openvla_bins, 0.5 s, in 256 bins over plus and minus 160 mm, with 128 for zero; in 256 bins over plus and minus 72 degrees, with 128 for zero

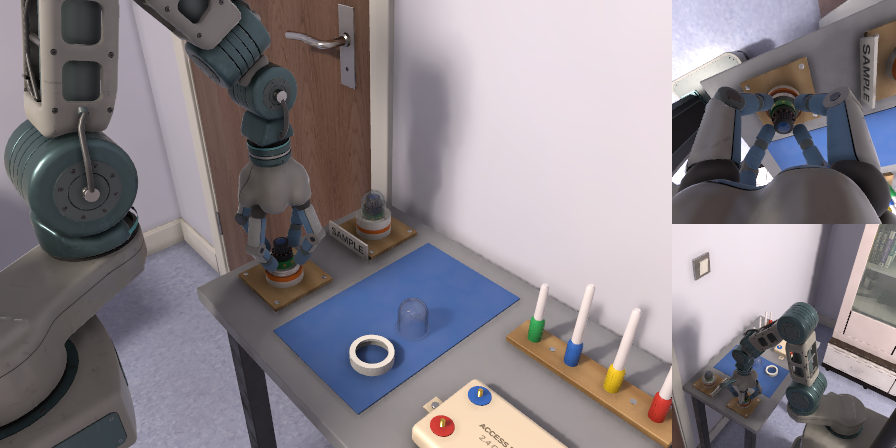R -84 39 892, 5 83 56, 89 22 -40, 45, tips 0 -32 158, 32 0 157, 0 32 158, -32 0 158. Camera 591, -4 -82 -56

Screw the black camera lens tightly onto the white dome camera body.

128 132 131 128 128 128 62 128 131 129 124 128 129 128 124 128 132 128 128
